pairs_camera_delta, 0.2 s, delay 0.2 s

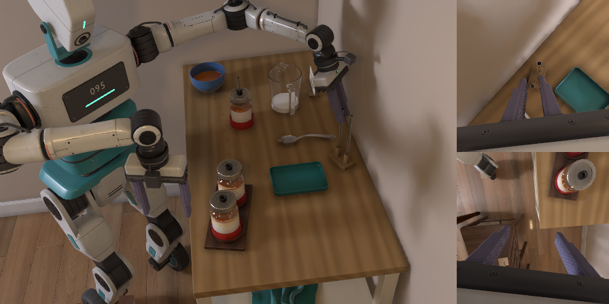R -148 139 1211, 8 73 68, 99 3 -15, 92. L 350 -113 1540, 35 81 47, -56 59 -58, 23. Base. Camera 1163, -8 -73 -67

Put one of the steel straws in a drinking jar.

L: grip=-8 | base forward=+0 left=+0 turn_left=+0.0
